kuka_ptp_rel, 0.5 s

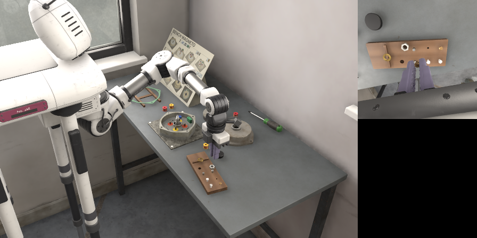R joints -13 110 85 108 70 88 -94, 578 -319 115, 1 0 -100, -2 -100 0, 9. Torso joints 580. Base. Camera -118 -1211 1065, 42 70 -57, 85 -52 0

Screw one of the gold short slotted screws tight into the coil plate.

PTP_REL {A1 -18.17, A2 -0.35, A3 -4.83, A4 9.48, A5 -1.51, A6 0.60, A7 -24.82}
GRIP(0.0)
SET_torso({t1 -1.0})
